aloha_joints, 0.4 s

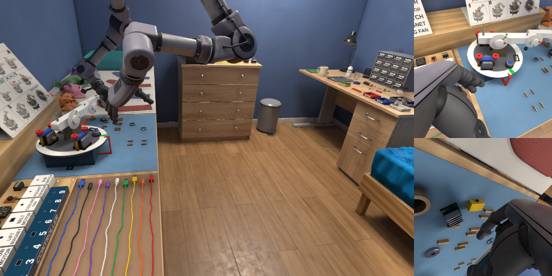R joints -31 32 74 89 -79 104, 78 -313 73, 37 90 -23, -73 13 -67, 24, tips 15 19 125, 23 73 126, 5 44 74, -11 40 66, -27 38 59. L joints -35 26 138 51 -86 0, 180 211 269, -53 -26 -81, -77 55 32, 96, tips 15 12 123, 26 -105 124, 5 -106 125, -16 -106 122, -40 -102 103. Torso joints 772. Base. Camera 514 935 568, -60 -65 -46, -75 65 5
[-0.603, 0.448, 2.403, 0.894, -1.500, 0.000, 1.00, 0.015, 0.012, 0.123, 0.026, -0.105, 0.124, 0.005, -0.106, 0.125, -0.016, -0.106, 0.122, -0.040, -0.102, 0.103, -0.537, 0.551, 1.291, 1.547, -1.380, 1.811, 0.25, 0.015, 0.019, 0.125, 0.023, 0.073, 0.126, 0.005, 0.044, 0.074, -0.011, 0.040, 0.066, -0.027, 0.038, 0.059, 0.772, 0.000, 0.000, 0.000]

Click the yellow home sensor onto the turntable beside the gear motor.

[-0.603, 0.448, 2.403, 0.895, -1.500, 0.000, 1.00, 0.015, 0.012, 0.123, 0.026, -0.105, 0.124, 0.005, -0.106, 0.125, -0.016, -0.106, 0.122, -0.040, -0.102, 0.103, -0.470, 0.544, 1.214, 1.504, -1.520, 2.355, 0.25, 0.015, 0.019, 0.124, 0.022, 0.073, 0.125, 0.005, 0.044, 0.074, -0.011, 0.040, 0.066, -0.027, 0.038, 0.059, 0.772, 0.000, 0.000, 0.000]
